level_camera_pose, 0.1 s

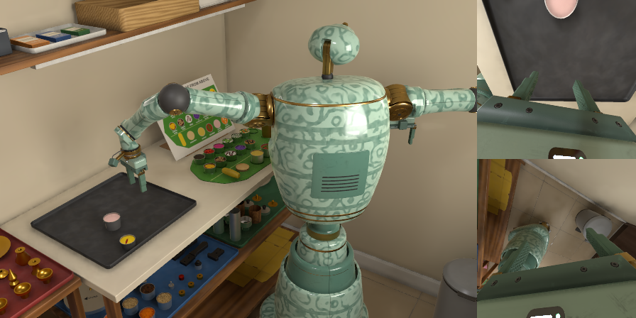R 647 902 1790, 0 100 0, 100 0 8, 110. L -389 878 1453, 3 100 1, -66 1 75, 69. Base. Camera 994, -1 47 88, 100 3 0
R662725697500600500600500508110 L403719613503600501434501575069 B500500500

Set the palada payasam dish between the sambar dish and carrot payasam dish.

L394720603502600500434501575069
